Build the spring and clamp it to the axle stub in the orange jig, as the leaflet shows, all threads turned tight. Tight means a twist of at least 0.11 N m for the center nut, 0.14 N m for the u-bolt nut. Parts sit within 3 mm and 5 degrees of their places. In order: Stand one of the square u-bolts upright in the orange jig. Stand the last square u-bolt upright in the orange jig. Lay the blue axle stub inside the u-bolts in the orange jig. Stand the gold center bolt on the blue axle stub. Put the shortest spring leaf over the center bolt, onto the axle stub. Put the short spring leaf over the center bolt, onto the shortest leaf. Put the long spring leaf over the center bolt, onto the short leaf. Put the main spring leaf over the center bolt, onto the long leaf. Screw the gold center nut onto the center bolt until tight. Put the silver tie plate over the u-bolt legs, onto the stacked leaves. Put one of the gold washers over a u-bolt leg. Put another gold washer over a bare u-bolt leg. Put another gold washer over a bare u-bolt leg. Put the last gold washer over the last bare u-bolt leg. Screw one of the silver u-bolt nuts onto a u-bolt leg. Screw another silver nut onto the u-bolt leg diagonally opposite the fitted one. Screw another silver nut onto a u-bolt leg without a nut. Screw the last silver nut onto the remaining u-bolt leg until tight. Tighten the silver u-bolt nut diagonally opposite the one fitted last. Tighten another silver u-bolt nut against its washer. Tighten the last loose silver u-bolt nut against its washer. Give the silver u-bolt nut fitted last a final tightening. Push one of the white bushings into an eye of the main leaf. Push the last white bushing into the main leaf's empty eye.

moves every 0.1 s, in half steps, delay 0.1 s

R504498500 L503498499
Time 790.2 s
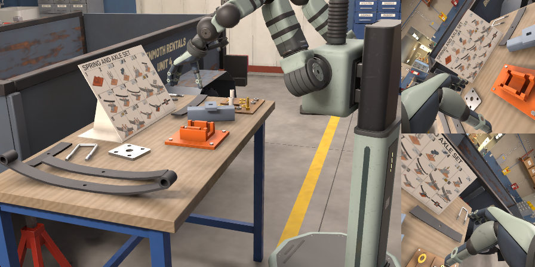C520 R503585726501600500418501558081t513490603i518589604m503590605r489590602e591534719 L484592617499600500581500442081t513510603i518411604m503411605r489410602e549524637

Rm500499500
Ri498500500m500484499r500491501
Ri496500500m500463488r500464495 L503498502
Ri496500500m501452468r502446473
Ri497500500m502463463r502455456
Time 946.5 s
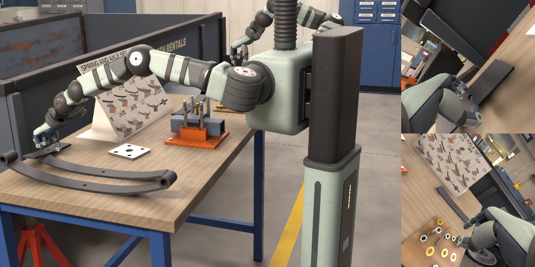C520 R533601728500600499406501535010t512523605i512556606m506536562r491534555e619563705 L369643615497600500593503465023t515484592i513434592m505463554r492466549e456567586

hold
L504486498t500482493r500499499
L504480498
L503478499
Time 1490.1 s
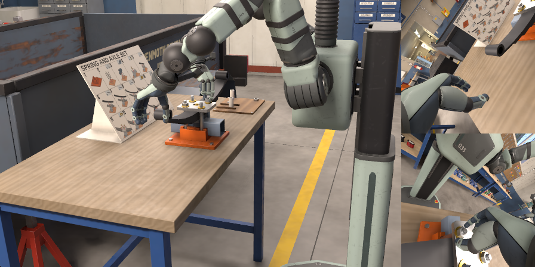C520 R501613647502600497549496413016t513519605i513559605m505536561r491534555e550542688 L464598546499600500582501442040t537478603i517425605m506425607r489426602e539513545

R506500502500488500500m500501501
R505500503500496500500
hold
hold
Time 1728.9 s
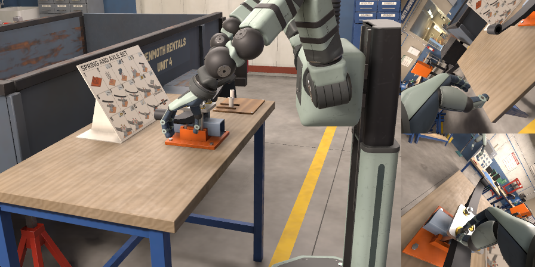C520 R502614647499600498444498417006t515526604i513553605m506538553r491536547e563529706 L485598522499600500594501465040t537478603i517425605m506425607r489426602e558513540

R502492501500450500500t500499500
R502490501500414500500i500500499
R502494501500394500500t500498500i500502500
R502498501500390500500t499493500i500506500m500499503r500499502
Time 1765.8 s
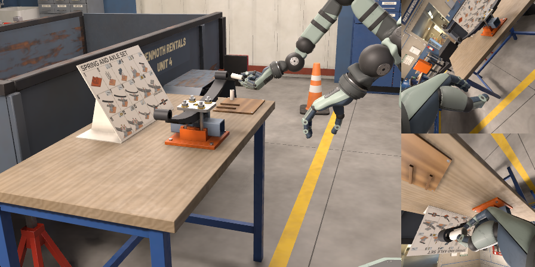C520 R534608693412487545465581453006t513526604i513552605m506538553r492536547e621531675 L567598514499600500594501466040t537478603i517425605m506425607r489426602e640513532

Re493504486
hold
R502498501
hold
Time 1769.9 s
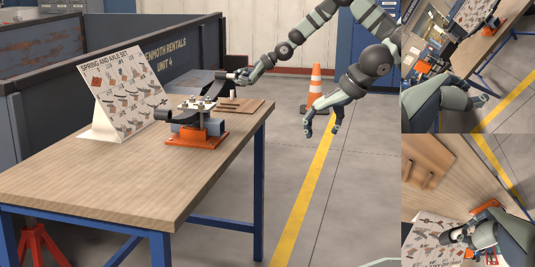C520 R528608696407504536483582445006t513526604i513552605m506538553r492536547e621532675 L567598514499600500594501466040t537478603i517425605m506425607r489426602e640513532

R480500509
R479500510
R486498507
R492498505
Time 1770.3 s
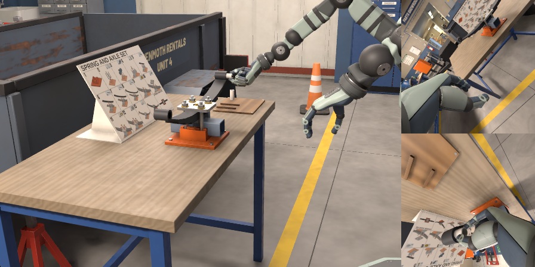C520 R525608698407504536483582445006t513526604i513552605m506538553r492536547e619534676 L567598514499600500594501466040t537478603i517425605m506425607r489426602e640513532

hold
hold
R503498499
Rt501509498i501492498
Rt500503499i500497499
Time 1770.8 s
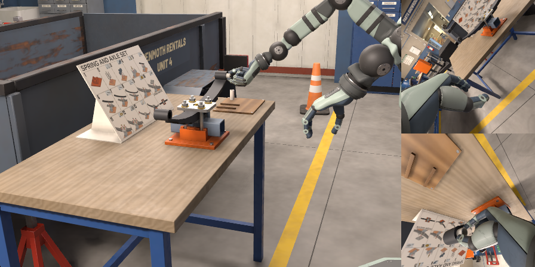C520 R523608699407504536483582445006t513526604i513552605m506538553r492536547e619535676 L567598514499600500594501466040t537478603i517425605m506425607r489426602e640513532

Rt500499500i500501500
hold
Rt500499500i500501500
Rt500499500i500501500
Rt500497500i500503500
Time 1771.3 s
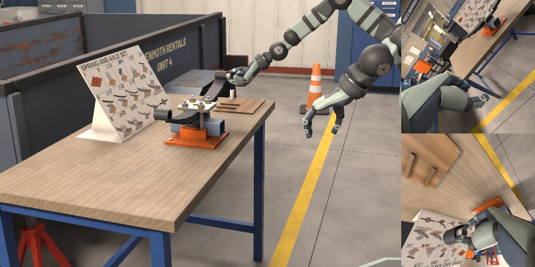C520 R523608698407504536483582445009t513524604i513554605m506538553r492536547e619535676 L567598514499600500594501466040t537478603i517425605m506425607r489426602e640513532

Rt500496500i500503500
Ri500503500m500500502r500499502
Ri500502500m500500505r500499504
Ri500502500m500499507r500498506
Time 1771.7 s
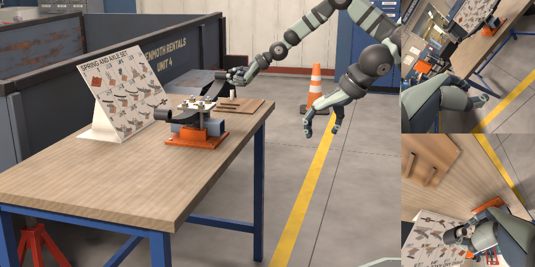C520 R523608698407504536483582445014t513521604i513557605m506538553r492536547e619535676 L567598514499600500594501466040t537478603i517425605m506425607r489426602e640513532

Rt500499500m500499506r500498505
R506498499r500499505
R518498495m500500503r500500503
R527496491
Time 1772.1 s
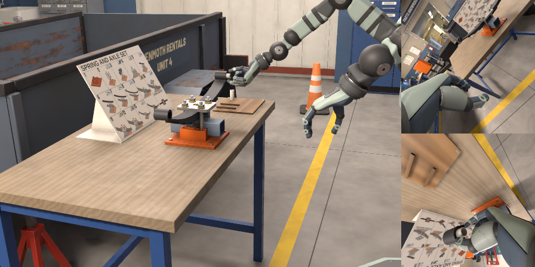C520 R523608698407504536483582445015t512520604i513559605m506536560r492533553e619534676 L567598514499600500594501466040t537478603i517425605m506425607r489426602e640513532

R527482496
R515470503
R500472507
R489482510
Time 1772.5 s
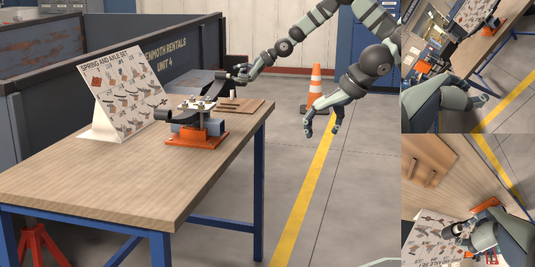C520 R528604697407504536483582445015t512520604i513559605m506536562r492534555e622531675 L567598514499600500594501466040t537478603i517425605m506425607r489426602e640513532

R484492511
R485498509
R491500506
hold
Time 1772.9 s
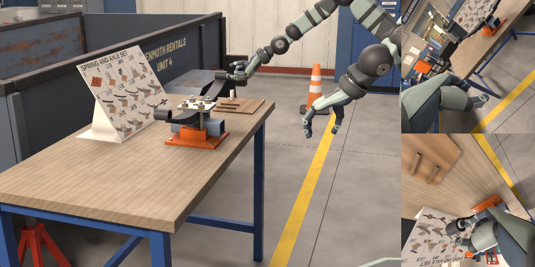C520 R524603700407504536483582445015t512520604i513559605m506536562r492534555e621532676 L567598514499600500594501466040t537478603i517425605m506425607r489426602e640513532

hold
hold
hold
R500498500
hold
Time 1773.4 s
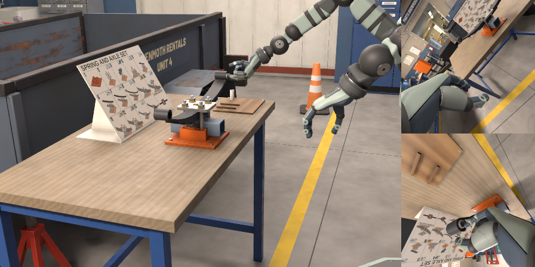C520 R524602700407504536483582445015t512520604i513559605m506536562r492534555e621532676 L567598514499600500594501466040t537478603i517425605m506425607r489426602e640513532

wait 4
R502498501
hold
hold
hold
R502496497
R502494494
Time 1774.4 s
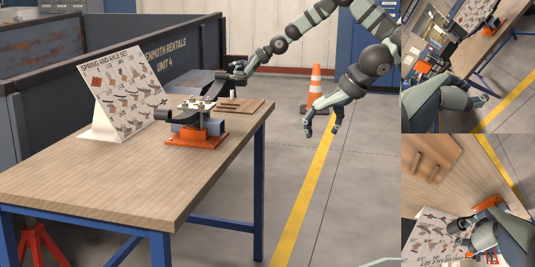C520 R524602700407504536483582445015t512520604i513559605m506536562r492534555e621532676 L567598514499600500594501466040t537478603i517425605m506425607r489426602e640513532

R499494494
R495496497e498502506
R494496498e496506507
R493498503
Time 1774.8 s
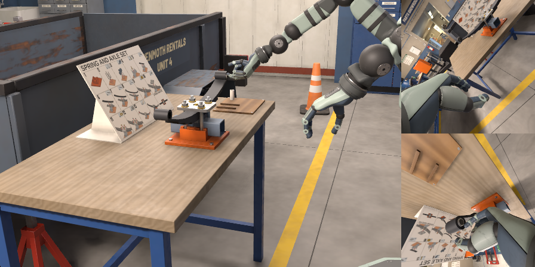C520 R523602699407504536483582445015t512520604i513559605m506536562r492534555e621532676 L567598514499600500594501466040t537478603i517425605m506425607r489426602e640513532

hold
hold
hold
hold
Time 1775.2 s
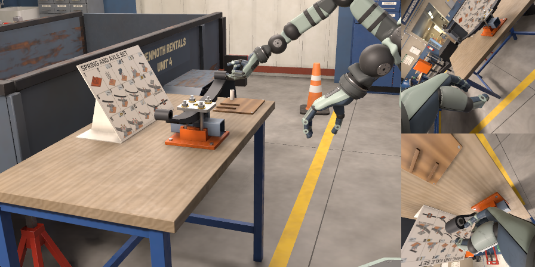C520 R522602699407505535483582445015t512520604i513559605m506536562r492534555e621532676 L567598514499600500594501466040t537478603i517425605m506425607r489426602e640513532

hold
hold
Ri499501501
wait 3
R503498499
R508498498
R510500499
R509502504i500500499
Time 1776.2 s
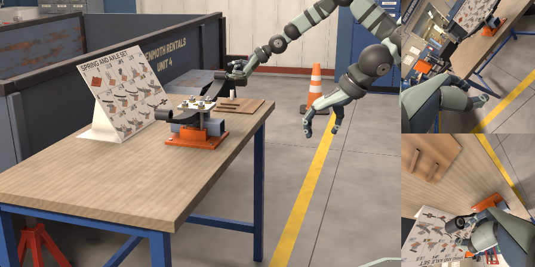C520 R523602699407504536483582445016t512520604i512560606m506536562r492534555e621532676 L567598514499600500594501466040t537478603i517425605m506425607r489426602e640513532

R503502507
R497502508
hold
R500500500
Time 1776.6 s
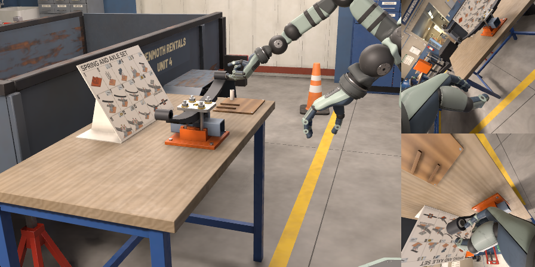C520 R523602700407504536483582445016t512520604i512559605m506537562r492534555e621532677 L567598514499600500594501466040t537478603i517425605m506425607r489426602e640513532

hold
hold
R502498501
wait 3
Rt500497500i500502500
hold
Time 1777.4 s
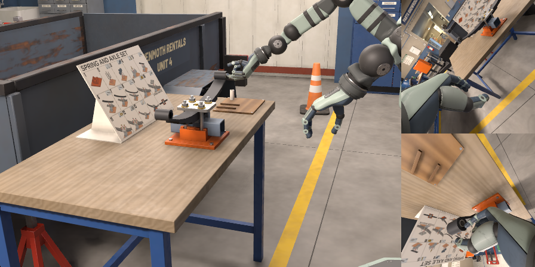C520 R523602700407504536483582445016t512520604i512560605m506537562r492534555e621533677 L567598514499600500594501466040t537478603i517425605m506425607r489426602e640513532

R511498498
R527500491499502497500
R541502491495508492500
R547502497493518486500
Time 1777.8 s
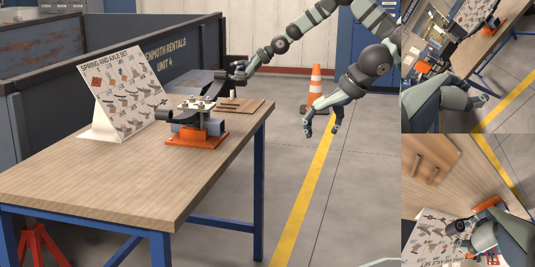C520 R525603700407505536483582445019t512517604i512561605m506537562r492534555e622531676 L567598514499600500594501466040t537478603i517425605m506425607r489426602e640513532

R545506508490528479500
R537510517486532474500
R528512523482536472500
R520512527480536473500
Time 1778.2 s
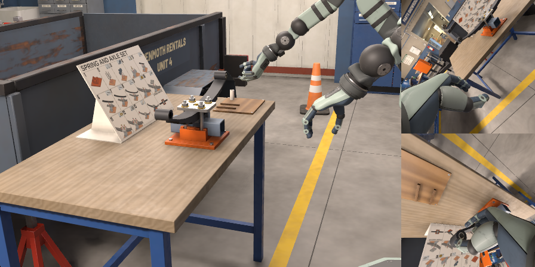C520 R535605702419524553485579441019t512517604i512561605m506537562r492534555e626526671 L567598514499600500594501466040t537478603i517425605m506425607r489426602e640513532

R517512530477536473500
R515512531476536475500
R514512533476538478500
R514512533475536479500
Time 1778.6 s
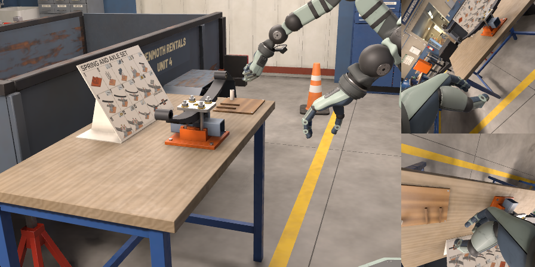C520 R539609708442548566482572433019t512517604i512561605m506537562r492534555e624527671 L567598514499600500594501466040t537478603i517425605m506425607r489426602e640513532

R512512534471536482500
R512514534470536483500
R512514536471536486500
R513512535470536488500
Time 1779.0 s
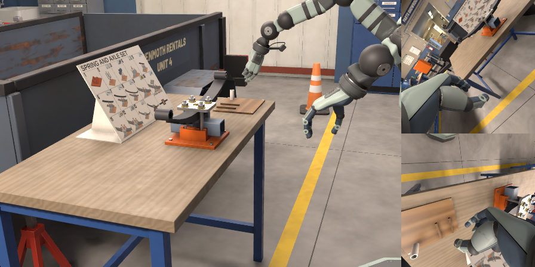C520 R541612715465566567474562426019t512517604i512561605m506537562r492534555e622532678 L567598514499600500594501466040t537478603i517425605m506425607r489426602e640513532

R513512535469536489500
R512514536467536493500
R514514537467536496500
R514514537467536496500
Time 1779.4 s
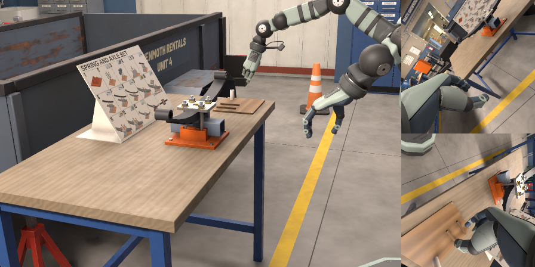C520 R545616723490584554455544423019t512517604i512561605m506537562r492534555e621540688 L567598514499600500594501466040t537478603i517425605m506425607r489426602e640513532

R515514536468536498500
R515514536466536502500
R517514537466536504500
R517514540468536506500
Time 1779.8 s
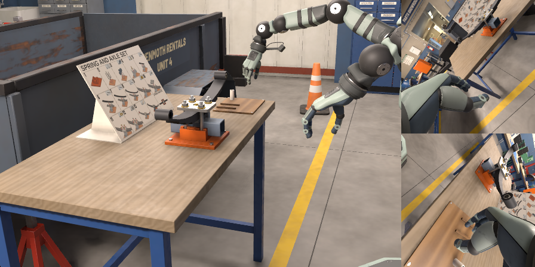C520 R548619730503595532435526429019t512517604i512561605m506537562r492534555e623549699 L567598514499600500594501466040t537478603i517425605m506425607r489426602e640513532

R517514537469536508500
R516516534470534509500
R515514531472532510500
R514512526477528509500
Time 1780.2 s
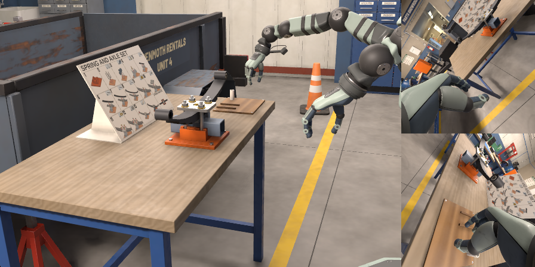C520 R550622736503599511419509442019t512517604i512561605m506537562r492534555e628558709 L567598514499600500594501466040t537478603i517425605m506425607r489426602e640513532

R511506519485520509500
R510504511490512505500
R507502504493508503500
hold
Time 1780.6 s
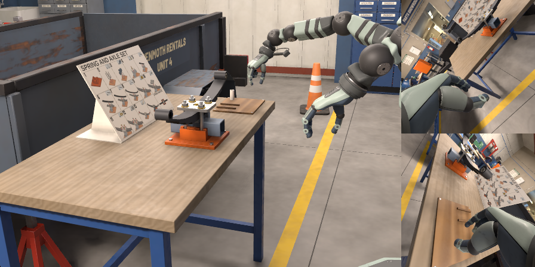C520 R552625741499600498411498455019t512517604i512561605m506537562r492534555e633562714 L567598515499600500594501466040t537478603i517425605m506425607r489426602e640513532

hold
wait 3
R500496496
hold
hold
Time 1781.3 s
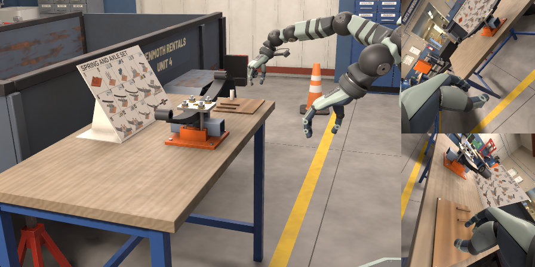C520 R552625741498600497410497457019t512517604i512561605m506537562r492534555e633563714 L567598515499600500594501466040t537478603i517425605m506425607r489426602e640513532

R504498498
hold
B501500500
B508496500
B520489500
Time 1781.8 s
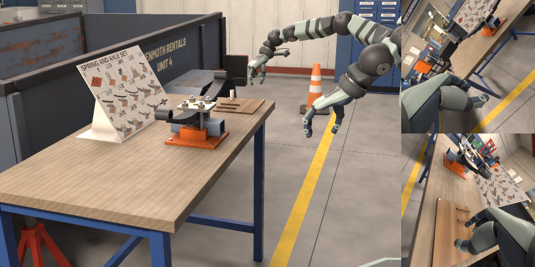C520 R552624741498600497410497457019t512517604i512561605m506537562r492534555e633562714 L567598515499600500594501466040t537478603i517425605m506425607r489426602e640513532

B533482500
B541477500
B545476500
B542477500
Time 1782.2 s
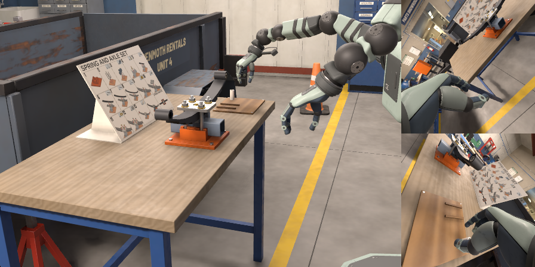C520 R538625750498600497410497457019t512517604i512561605m506537562r492534555e621563722 L553598524499600500594501466040t537478603i517425605m506425607r489426602e628513540

B534482500
B521488500
hold
hold
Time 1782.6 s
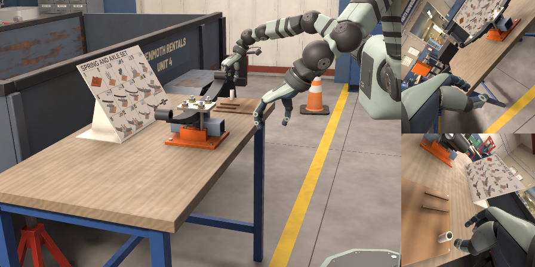C520 R526625759498600497410497457019t512517604i512561605m506537562r492534555e608562731 L541598532499600500594500466040t537478603i517425605m506425607r489426602e615513549

hold
hold
R496506500500500500500
hold
